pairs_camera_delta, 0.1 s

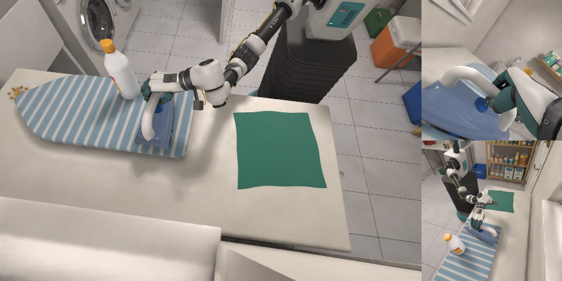R -193 -132 668, -52 36 77, -85 -24 -47, 14, tips 15 31 123, 17 60 124, 4 58 124, -12 58 121, -28 62 109. Camera 709, 3 -44 -90

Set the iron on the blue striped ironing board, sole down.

position x=+2 y=-2 z=-4 rotation rx=+0.1 ry=+0.1 rz=+0.0 grip=+32 thumb thumb_x=+0 thumb_y=-20 thumb_z=+0 index index_x=+0 index_y=+23 index_z=+0 middle middle_x=+0 middle_y=+21 middle_z=+1 ring ring_x=+0 ring_y=+24 ring_z=+0 little little_x=-1 little_y=+17 little_z=+1
